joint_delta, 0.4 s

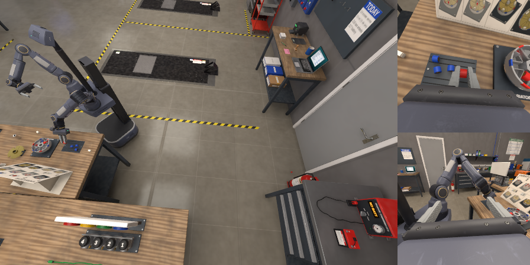R joints 25 18 26 109 53 88 54, 343 -58 1185, -31 95 -7, 94 32 9, 110. L joints 64 27 62 122 73 -54 101, 471 392 975, 52 42 -74, 63 -78 0, 17. Torso joints 524. Base. Camera 207 1654 2279, -41 -27 -87, -63 77 6

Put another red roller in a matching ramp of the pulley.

R500500500499500500501500 L413442550374690376405495 B500500500
